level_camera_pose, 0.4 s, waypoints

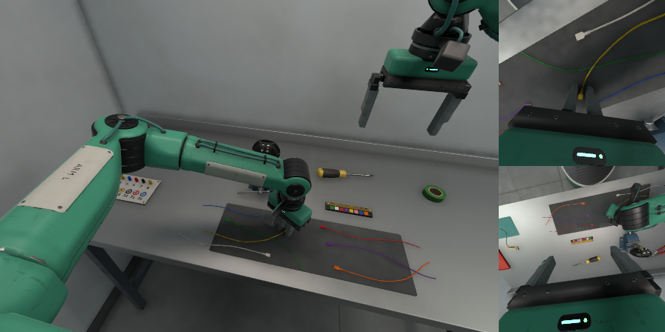R 274 233 378, 0 100 0, -97 0 23, 110. L 102 588 385, 0 100 0, -67 0 75, 17. Camera 1422, 0 67 74, 100 0 0
R569558344500600500403500523110 L526647346500600500433500575017

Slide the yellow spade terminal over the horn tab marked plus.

R569558345500600500403500523110 L526647347
